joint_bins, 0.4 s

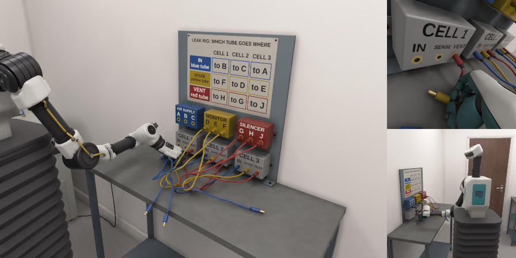R joints 15 15 72 -22 -62 78, 513 -438 -2, 22 0 -97, 37 -93 8, 0, tips 18 38 105, 20 56 107, 6 44 69, -10 41 61, -21 40 55. Torso joints 443. Base. Camera -557 -994 636, 86 37 -36, 40 -91 1

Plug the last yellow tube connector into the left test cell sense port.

127 127 135 128 122 126 0 128 128 128 128 127 128 129 128 125 128 128 127 128 129 126 128 128 128 128
